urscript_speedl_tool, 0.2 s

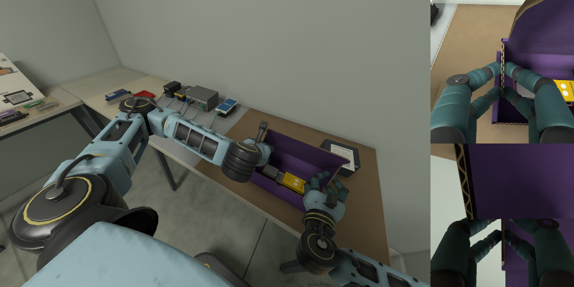R 338 392 228, 58 7 82, -82 -2 58, 0, tips 18 -6 130, 19 7 130, -19 7 131, -19 -7 130. L 153 367 333, 46 57 68, 83 -1 -55, 0, tips 19 7 131, 19 -7 131, -19 -7 131, -19 8 130. Base. Camera 511, 0 72 70, 100 0 0

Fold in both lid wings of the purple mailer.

speedl(in_tool([0.000, 0.000, 0.000, 0.00, 0.00, 0.00]), a=5) # right
rq_move(255) # right
set_thumb([0.000, 0.000, 0.000]) # right
set_index([0.000, 0.000, 0.000]) # right
set_middle([0.000, 0.000, 0.000]) # right
set_ring([0.000, 0.000, 0.000]) # right
speedl(in_tool([0.028, 0.005, -0.111, 0.00, -0.02, -0.01]), a=5) # left
rq_move(252) # left
set_thumb([0.000, 0.035, 0.011]) # left
set_index([0.000, -0.050, 0.016]) # left
set_middle([0.000, -0.045, 0.016]) # left
set_ring([0.000, 0.044, 0.013]) # left
set_base([0.000, 0.000, 0.00])
